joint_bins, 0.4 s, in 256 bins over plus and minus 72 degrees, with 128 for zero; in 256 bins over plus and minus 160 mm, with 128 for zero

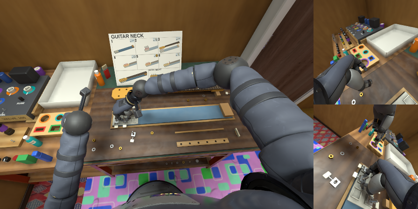R joints 80 12 -111 82 99 -30 -24, 481 97 902, 0 0 -100, 6 100 0, 7, tips 15 31 124, 16 60 125, 6 45 63, -10 43 56, -22 42 51. L joints 3 13 -16 129 -26 -105 87, 462 260 969, 39 -11 -92, -28 -96 0, 17, tips 15 -25 125, 15 -69 125, 7 -44 74, -10 -40 66, -21 -38 59. Torso joints 788. Base. Head -9 54. Camera 122 -11 1492, 58 -9 -81, -16 -99 0

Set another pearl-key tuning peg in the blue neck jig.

128 128 128 128 128 128 128 19 127 115 132 126 140 132 128 128 128 128 128 128 128 128 128 128 128 128 128 128 128 128 44 128 128 128 128 128 128 128 128 128 128 128 128 128 128 128 128 128 128 128 128 128
